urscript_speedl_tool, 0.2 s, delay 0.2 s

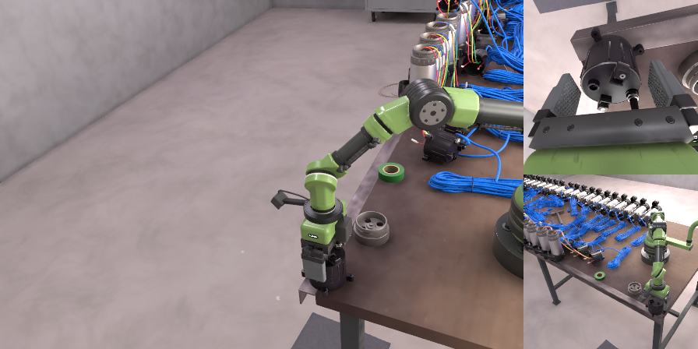R 48 642 677, 0 100 0, 47 0 88, 94. Camera 702, -6 55 83, 99 12 0

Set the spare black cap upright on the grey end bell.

speedl(in_tool([0.000, 0.000, 0.003, 0.00, 0.00, 0.00]), a=5)
rq_move(1)
